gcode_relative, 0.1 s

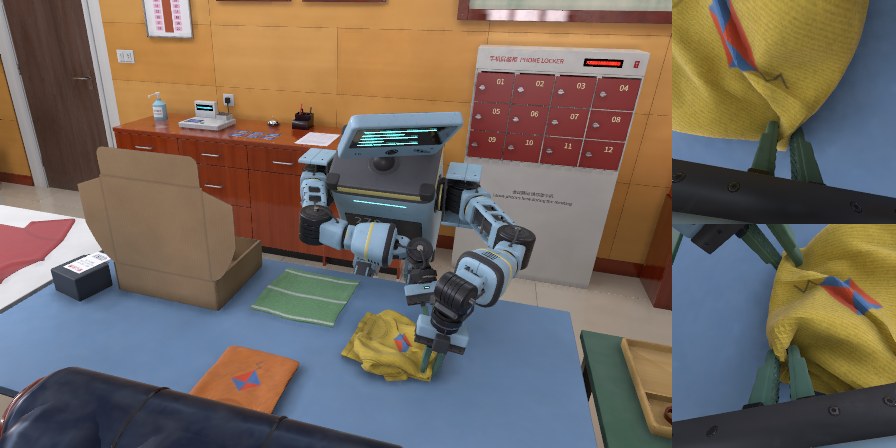R 547 237 789, 61 33 -72, 25 -94 -23, 11. L 685 245 782, 6 -17 -98, -13 98 -18, 15. Base. Camera 1581 301 1536, -87 -28 -41, -31 95 1

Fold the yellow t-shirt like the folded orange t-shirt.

T1 G91 G1 X0.0 Y0.0 Z0.0 A0.0 B0.0 C0.0 S5.3
T2 G91 G1 X0.0 Y0.0 Z0.0 A0.0 B0.0 C0.0 S7.7
